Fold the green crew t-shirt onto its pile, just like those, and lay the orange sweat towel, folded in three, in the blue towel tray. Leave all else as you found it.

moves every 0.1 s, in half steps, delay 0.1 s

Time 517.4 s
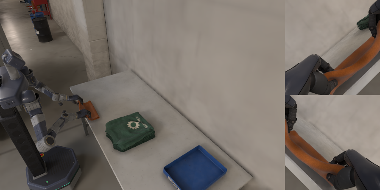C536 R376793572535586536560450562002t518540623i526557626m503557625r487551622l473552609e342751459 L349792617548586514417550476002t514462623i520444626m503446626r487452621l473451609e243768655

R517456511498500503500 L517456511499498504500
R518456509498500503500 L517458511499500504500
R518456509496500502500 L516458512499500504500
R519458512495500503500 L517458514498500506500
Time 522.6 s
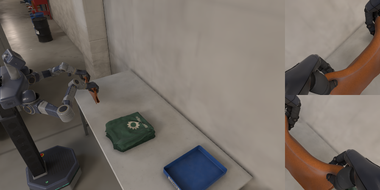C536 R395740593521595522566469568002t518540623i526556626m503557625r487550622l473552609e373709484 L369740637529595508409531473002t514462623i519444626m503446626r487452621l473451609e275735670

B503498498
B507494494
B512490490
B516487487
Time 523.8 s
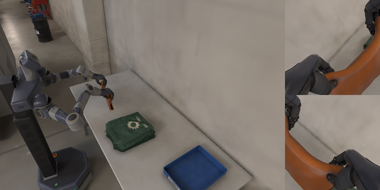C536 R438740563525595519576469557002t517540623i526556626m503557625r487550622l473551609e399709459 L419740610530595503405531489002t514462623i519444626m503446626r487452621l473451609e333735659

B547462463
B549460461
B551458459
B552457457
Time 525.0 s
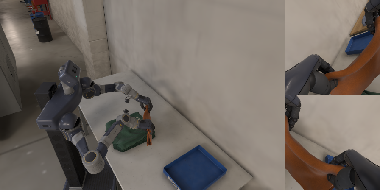C536 R517740465530595508592469523002t516540623i526556626m503557625r487550622l473551609e440709385 L518740516529595491408530526002t516462624i520444627m503446626r487452621l473451609e457735594

B554456456
B553457457
B551458459
B550459461
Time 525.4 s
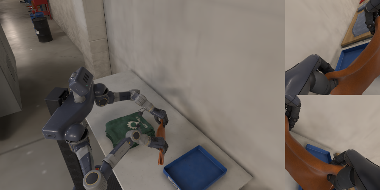C536 R534740426531595504595469510002t516540623i526556626m503557625r487550622l473551609e447709357 L541740477528595488413530538002t516462624i520444627m503446626r487452621l473451609e491735563

B548461462
B545464464
Lt503466483 B541467467
B538469469
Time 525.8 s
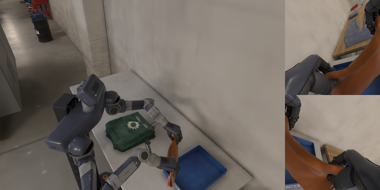C536 R545740389531595500595469499002t515540623i526555625m503557625r487550622l473551609e450709333 L559740438526595484418530548001t517461624i520444627m503446626r487452621l473451609e517735533

B536471471
B533474474
Li499525489m502512494 B529478478
B525481481
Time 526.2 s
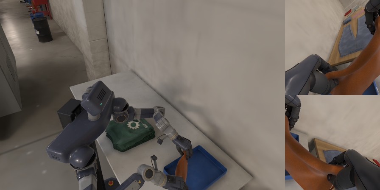C536 R549740367531595498595469492002t515540623i526555625m503557625r487550622l473551609e451709316 L566740415525595483421530554001t517461624i520443627m504446626r487452621l473451609e533735509

B521484484
B516487487
B512490490
B508494493
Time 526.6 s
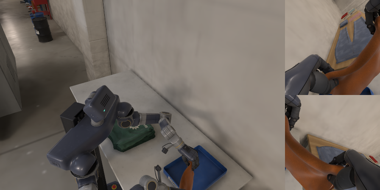C536 R550740354531595497594469488002t515540623i526555625m503557625r487550622l473551609e450709307 L570740401524595482424530557001t518461624i520443627m505447626r487452621l473451609e541735497

B504497497
hold
hold
hold
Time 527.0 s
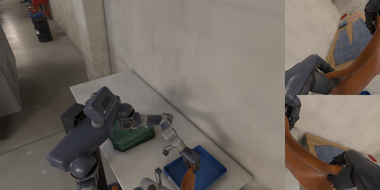C536 R550740353531595496594469488002t515540623i526555625m503557625r487550622l473551609e450709305 L570740400524595481424531558001t518461624i520443627m505447626r487452621l473451609e542735495

hold
hold
hold
hold
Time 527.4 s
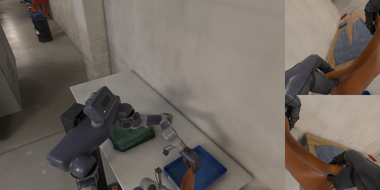C536 R551740352531595496594469488002t515540623i526555625m503557625r487550622l473551609e450709305 L570740400524595481424530558001t518461624i520443627m505447626r487452621l473451609e542735495

hold
hold
hold
hold
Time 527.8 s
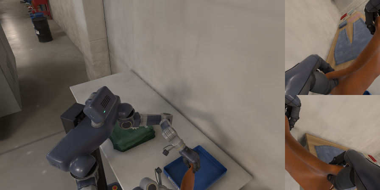C536 R551740352531595496594469488002t515540623i526555625m503557625r487550622l473551609e450709305 L570740400524595481424530558001t518461624i520443627m505447626r487452621l473451609e542735495

hold
hold
hold
hold
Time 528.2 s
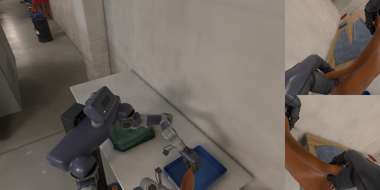C536 R551740352531595496594469488002t515540623i526555625m503557625r487550622l473551609e450709305 L570740400524595481424530558001t518461624i520443627m505447626r487452621l473451609e542735495

R499498502 L500498503
R503498510500502500500 L507498508500502500500
R508498516500506500500 L516498515500504500500
R513500525500508500500 L527500521500508500500
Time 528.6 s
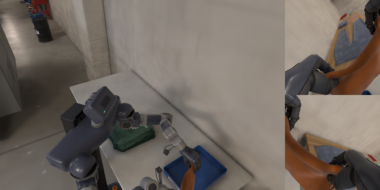C536 R552740355531595496594469485002t515540623i526555625m503557625r487550622l473551609e453709306 L573740402524595481426530559001t518461624i520443627m505447626r487452621l473451609e541736497

R518500532500510500500 L534500524500510500500
R520500536499512502500 L541500529500512500500
R520500539499514502500e560486527 L542500530500514500500
R522502540500514500500e559486531 L542500530500514500500
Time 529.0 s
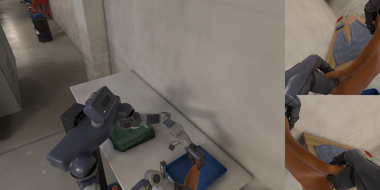C536 R557740362529595493592470476002t515540623i526555625m503557625r487550622l473551609e465707311 L582740407521595479432530566001t518461624i520443627m505447626r487453621l473451609e538737502

R522502540500512500500e558488536 L543502529500512500500
R522502540500512500500 L543504529500512500500
R522502540500514500500 L543502529500514500500
R522504540499514502500 L543504529500514500500
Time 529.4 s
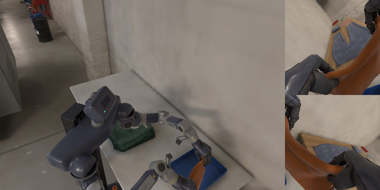C536 R562742371528596490590470467002t514540623i526555625m503557625r487550622l473551609e477705319 L592741414519596477439530573001t518461624i520443627m505447626r487453621l473451609e536738506

R522504540499512502500 L542504528501512498500e501492506
R522504540500512500500m501489495 L543504526501512498500
R522504540500514500500e546496549 L543502526500514500500
R524506544500514500500e548494558 L543504526500514500500
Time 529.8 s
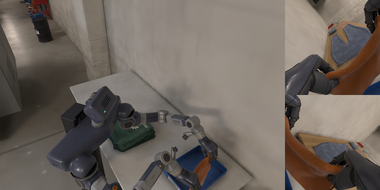C536 R567743379526596488587471460002t514540623i526555625m504557625r487550622l473551609e488705329 L601742419517596476445529578001t518461624i520443627m505447626r487453621l473451609e537737506

R529506548500514500500e548500563 L547508527501514498500
R531508552500514500500e547502570 L552508531503514500500
R531508555500514500500 L554510532502514501500
R529510553500516500500 L552510528500514500500
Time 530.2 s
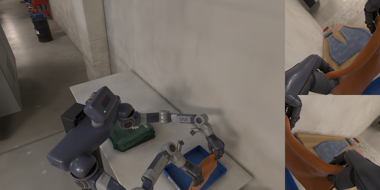C536 R575745392524596485581471449002t514540623i526555625m504558625r487550622l473551609e498705344 L614745426513596475455528585001t519461624i520443627m505447625r487453621l473451609e539735503

R528514552500516500500 L550514527501514498500
R524516547500514500500 L546514523501516498500
R520518539500514500500t506532484 L538516520501516498500
R515520527501514498500 L527518514503514500500
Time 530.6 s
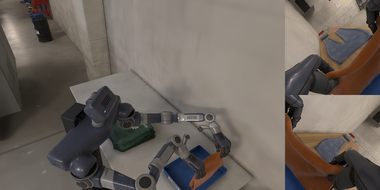C536 R581749402521596482575472440002t513540623i526555625m504558625r487550622l473551609e504708360 L624749431510596474465528590001t519461624i520443627m505448625r487453621l473451609e543731495

R508522516503514500500 L517522508503512500500
R502528507502508501500e504510524 L507528501501508498500
R497536500 L500536497503502500500
R497542498502500501500m501488495 L497542498
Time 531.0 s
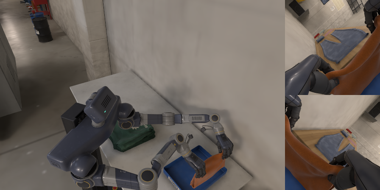C536 R582755404520596482572473436002t513540623i526555625m504558626r487551622l473551609e506711366 L626755431508596474470527591001t519461624i520443627m505448625r487453621l473451609e544730490

R498544496 L497542498
R498538496 L498538499503500500500
R498528496 L496528499
R497516498 L496514499
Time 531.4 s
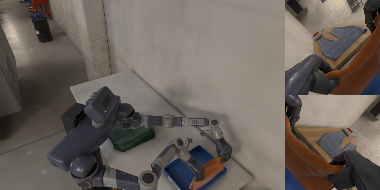C536 R583764403519596482572474436002t513540623i526555625m504558626r487551622l473551609e506716366 L626764431508597476470526592001t519461624i520443627m505448625r487453621l473451609e543734489

hold
hold
hold
hold
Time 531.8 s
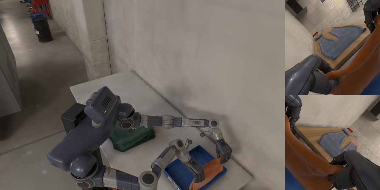C536 R582765403520596482572474436002t513540623i526555625m504558626r487551622l473551609e506716366 L626764431508597476470526592001t519461624i520443627m505448625r487453621l473451609e543734489

hold
hold
hold
R495506496 L494506498
R494514495 L494514498
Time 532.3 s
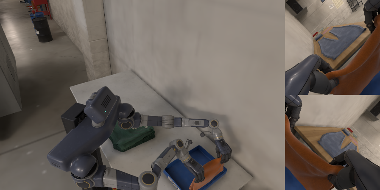C536 R582765403520596482572474436002t513540623i526555625m504558626r487551622l473551609e506716366 L626765431508597476470526592001t519461624i520443627m505448625r487453621l473451609e543734489

R494524495 L494522498
R492528497e500510500 L492528497e500506497
R492528497 L492528497
R494526498 L494526498
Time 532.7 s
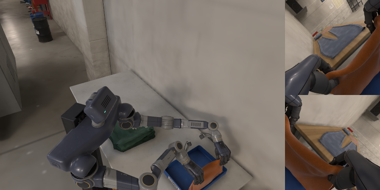C536 R582770403520596482572474436002t513540623i526555625m504558626r487551622l473551609e506719365 L625770431508597476470526592001t519461624i520443627m505448625r487453621l473451609e542737490

R493522499 L494520501
R493516502 L493514502
R489510511 L487510513498500499500
R481506521498500499500 L482508524
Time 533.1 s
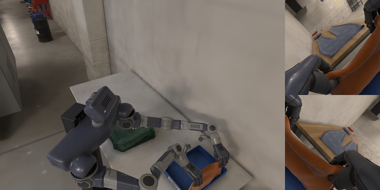C536 R581775403520596482572474436002t513540623i526555625m504558626r487551622l473551609e506721366 L624775431508597475470526592001t519461624i520443627m505448625r487453621l473451609e541740491

R478506528 L478504528498500499500
R478508528498500499500 L478506528498500499500
R480510522498500496500 L482510524496500499500
R482514519498500496500 L484514520496500499500
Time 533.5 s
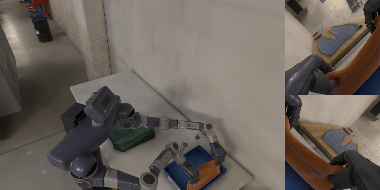C536 R577777410521596481572471436002t513540623i526555625m504558626r487551622l473551609e506723370 L620777438509596473470529591001t519461624i520443627m505448625r487453621l473451609e537745497

R484520518497500498500e501508521 L484518518496500499500
R484522518497500498500e501508521 L485520519496500499500
R485520519497500498500e500510520 L485520519496500499500
R484520518497500495500 L484518520497500498500
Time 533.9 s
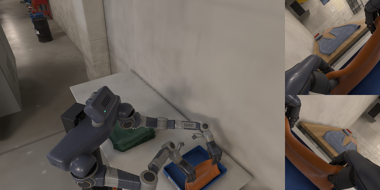C536 R574781413523595479571469437002t513540623i526555625m504558626r487551622l473551609e506725374 L618781441510595470470532590001t519461624i520443627m505448625r487453621l473451609e533750500

R484518518 L484518518497500498500
R484520518497500498500 L484520518496500499500
R485520516497500498500 L485520519
R485520519498500496500 L485520519498500499500
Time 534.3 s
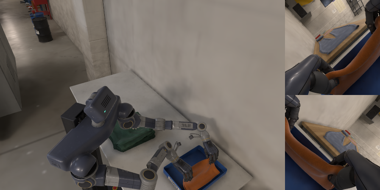C536 R571787418526594477570465438002t513540623i527555625m504558626r487551622l473551609e506728378 L614787446511594467470535589001t519461624i520443627m505448625r487453621l473451609e529755503

R485520516 L486518517497500498500
R484520518497500498500 L485520516496500499500
R485520516497500498500 L484520518496500499500
R485520519498500496500 L485520519497502498500e489506507
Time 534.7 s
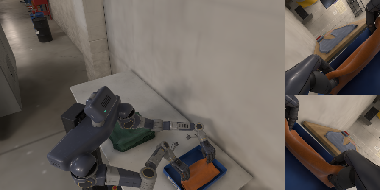C536 R569791421527593475569463438002t513540623i527555625m504558626r487551622l473551609e505731383 L612791449512593465470537588001t519461624i520443627m505448625r487453621l473451609e525759504

R486518517498500496500 L485518519497500498500e493506509
R484520518497500498500 L485520519496500499500
R485518516497500498500 L485518516496500499500
R486514515498500496500 L489514514496500499500
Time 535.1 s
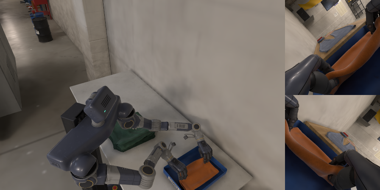C536 R566795425530592473568460439002t513540623i527555625m504558626r487551622l473551609e504734388 L609795454513591462471540587001t519461624i520443627m505447625r487453621l473451609e522761506

R489512511498500496500 L490512510
R492510507 L491508508498500499500
R495504503
L496500502
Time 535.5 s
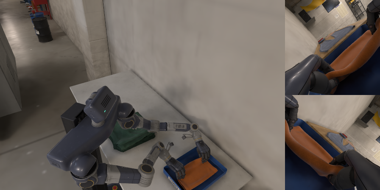C536 R565798428531591472568458440002t513540623i527555625m504558626r487551622l473551609e503736390 L608798456514591460471542586001t519461624i520443627m505447625r487453621l473451609e520763506

hold
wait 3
R497498498 L497496498
R495498496
L497498498
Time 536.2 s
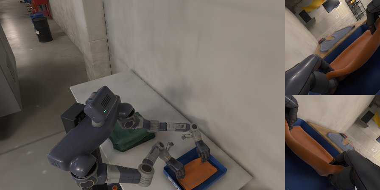C536 R565798428531591472568458440002t513540623i527555625m504558626r487551622l473551609e503736390 L608798456514591460471542586001t519461624i520443627m505447625r487453621l473451609e520763506

R497498498
hold
hold
R497500500505500507500t505529486i493484493m501489495r500499500l500501500 L498500499508500503500t500470485i499523490m499509495r500499500l499498500
R497500500511500511500t504516494i494491496m500493497r500503500l499504500e504490488 L497500500516500505500t498482492i500514494m499504497r500496501l499495500
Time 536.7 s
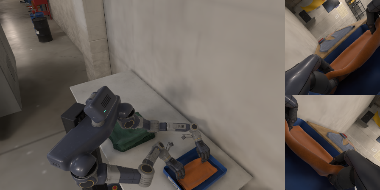C536 R565798427531591472568459439002t513540623i526555625m504558626r487551622l473551609e503736389 L608798456513591460471542586001t519461624i520443627m505447625r487453621l473451609e521762506

R496500499513500513500t502496500i497503499m500503499r501508500l499509500 L497498500519500505500t496503499i500494499m499492499r500490500l499486501
R494500501513500515500t503494501i499503500m500501499l500507500 L498498503519500505500t495502500i499500498m501496500r501493500l500491500
R494500501512500514500t503486501i499511500m500509499r501511500l500510500 L498500503518500506500t495512500i499492498m501488500r501489500l500490500
R494498501511500511500t502492501i499505500m500504500r500506500 L498498503516500505500t496508501i500497499m501493501r500493500l501495499
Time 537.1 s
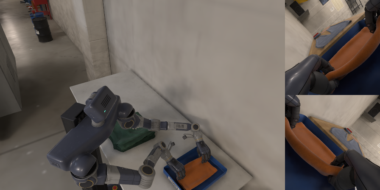C536 R564799428519596482572474436014t515533624i521561626m504561625r488560622l472561609e504734386 L607799457508596475469526592011t516466624i521439626m504441625r488443621l472440609e523759507

R493498502510500510500t501488500i499510499m500509500r500509499l500509500 L496498502512500504500t497515500i500489499m500487500r500491500l500490500
R495498503508500509500t500497500i500502500m500502500r499505500 L493498502512500504500t499505500i500496500m500496500r500493500l501494500
R496500502510500510500t500494500i500506500m500507500r500509500l500509500 L494498501515500504500t501506500i500493500m500494500r500490500l500490500
R496498499513500513500t500498500i500503500m500503500r500505500l500505500 L496496502519500505500i500497500l500494500
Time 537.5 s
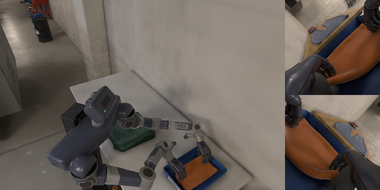C536 R563799429513598488574483435029t515524624i521569625m504568625r488568622l472569609e504734383 L607799458505599484469517593031t514477624i521431625m504431625r488434622l472431609e525757508

R496496499513500513500t500495500i500506500m500506500r500507500l500507500 L496496502516500505500t501505500i500494500m500494500r500492500l500493500
R494496501510500510500t500498500i500503500m500503500r500503500l500503500 L496496502512500504500t500503500i500497500m500497500r500496500
R493496502507500508500t500494500i500506500m500506500r500506500l500506500 L496496502510500503500t500505500i500495500m500495500r500494500l500494500
R495496503505500507500t500497500i500503500m500503500r500503500l500503500 L496496505509500502500r500497500l500496500
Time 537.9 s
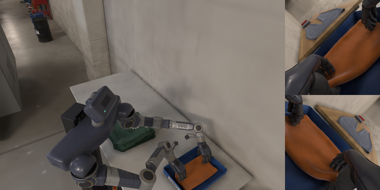C536 R562799430503600497575495433040t515520624i521575625m504575625r488575622l472577609e504734380 L607799459501600496468505595041t515481624i521425625m504425625r488424622l472422609e527754508

R495496503505500507500t500493500i500506500m500506500r500506500l501506500 L496496505508500503500t500506500i500495500m500494500r500495500l500495500
R494496501506500505500t500497500i500503500m500503500r500503500l501503500 L495496503508502503500t500504500m500497500r500497500
R494496501506500505500t500494500i500506500m500506500r500506500l501504500 L496494502509500502500t500506500i500495500m500495500r500494500l500495500
R494496501507500508500t500497500i500503500m500503500r500503500l500503500 L496494502509500502500t500503500m500497500r500497500l500497500
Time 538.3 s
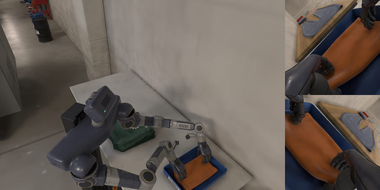C536 R561798431499600501575501433050t515514625i521580625m504580625r488580622l473582609e504734379 L606798460499600501469499595051t515486624i521420625m504420625r488420621l472417609e528752508

R494494501507500508500t500494500i500506500m500506500r500506500l500504500e502492497 L496494502510500503500t501506500i500494500m500494500r500494500l500495500
R494494501507500508500t500497500i500503500m500503500r500503500l500504500 L498494503510500503500t501503500i500497500m500497500r500497500l500498500
R496494502507500508500t500494500i500506500m500506500r500506500l500506499 L496494502510500503500t500506500i500495500m500494500r500494500l500495499
R496496502508500509500t500496500i500503500m500503500r500503500l500504500 L495494503510500503500t500503500m500497500r500497500l501497499
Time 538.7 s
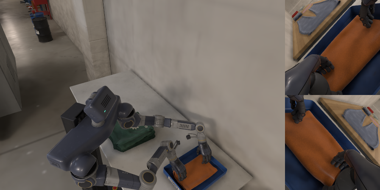C536 R560797431492600506574510434062t515508625i521586625m504586625r488587622l473588609e504733378 L606798462497600509469490594063t515492624i521414625m504414625r488413622l472412609e530750507

R493494502508500506500t500494500i500506500m500506500r500506500l500504499 L495494503510500503500t500506500i500494500m500494500r500494500l501497499
R493494502506500505500i500503500m500504500r500503500l500502499 L496494502510500503500t500503500i500497500m500497500r500497500
R494496501505500507500t500494500i500506500m500506500r500505500l500505498 L496494502508500503500t500506500i500494500m500494500r500495500l500496499
R494496501505500507500 L496494502506500502500i500496500m500496500
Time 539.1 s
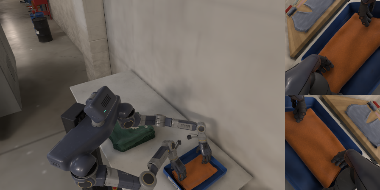C536 R559796432488599511574516434073t515503625i521591625m504591625r488591622l473590609e504733377 L605797462495599516469483594072t515497624i521409625m504409625r488409622l473409608e532747507

Rr500503500 L496496502504500501500r500497500l500497499
R497496500502500501500 L497496500l500498499
R498498499
hold
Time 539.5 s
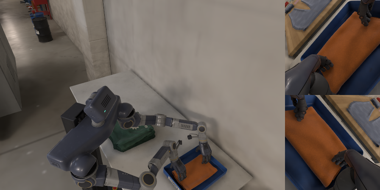C536 R559796433485598513573519435080t515499625i521594625m504594625r487595622l473596607e504733377 L605796463494598518469481593080t515501624i521406625m504406625r488405622l473406607e532747507

hold
hold
R497486498498500499500t500499500r500501500 L498486499498500499500t500501500i500499500m500499500r500499500e505490504
R497474498498500496500t500498500i500502500m500502500r500502500l500502499 L498474499t500502500i500498500m500498500r500498500l499496498
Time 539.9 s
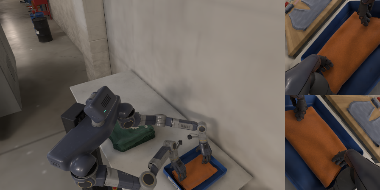C536 R559794432486598512573518435081t515499625i521595625m504594625r487595622l473596607e504733377 L606795463494598517469482593081t515501624i521405625m504405625r488405622l473406608e532746507

R497460498497500495500 L498460499496500499500
R497450498497500495500t500497500i500503500m500504500r500503500l500503499 L497450498494500498500t500503500i500497500m500497500r500497500l499495498
R497444498495500493500e508468503 L498442499492500497500
R496440499494500495500t500496500i500504500m500504500r500504500l499504498 L496440502491500498500t500503500i500497500m500496500r500496500l499495498
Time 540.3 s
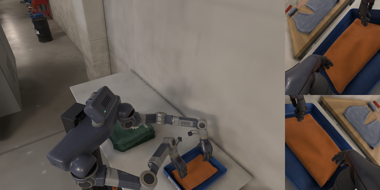C536 R559784432491599509574513434088t515495625i521598625m504598625r487598622l472598605e506728376 L606784463496599513469487594087t515505624i521402625m504402625r487402622l472402606e533743509

R493438502494500495500 L496438505490500497500t500503500i500497500l500496498
R489438507493500492500t500496500i500504500m500504500r500505500l500503498 L495438506491500495500t500503500i500497500m500496500r500496500
R489440507493500492500 L494438508492500497500t500503500m500496500r500497500l500497498
R489440507493500492500t500497499i500503499m500504500r500504500l500503499e503466512 L491438511491500498500t500503500i500497500m500496500r500496500e500478516
